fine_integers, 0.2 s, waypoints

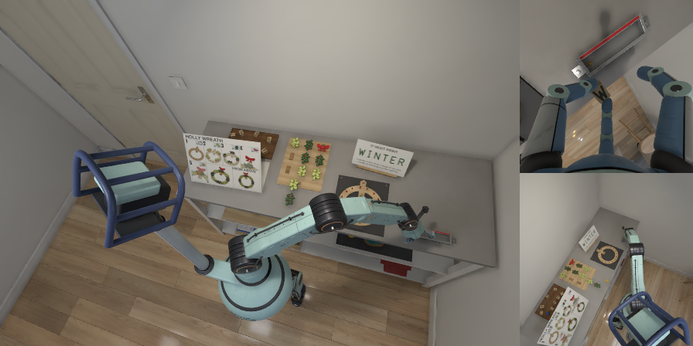R 294 -636 941, 8 -39 -92, -89 -45 11, 54, tips 0 -23 148, 50 28 147, -20 13 147. Base. Camera -180 -309 2266, 41 28 -87, 28 -94 -17
29448,-63574,94133,24170,-14468,3958,5363,0,-2328,14755,5008,2843,14716,-1990,1263,14701,0,0,0

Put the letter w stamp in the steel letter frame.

29448,-63587,94124,24171,-14469,3956,3900,0,-1628,14507,5007,2917,14727,-1248,233,14299,0,-3253,20
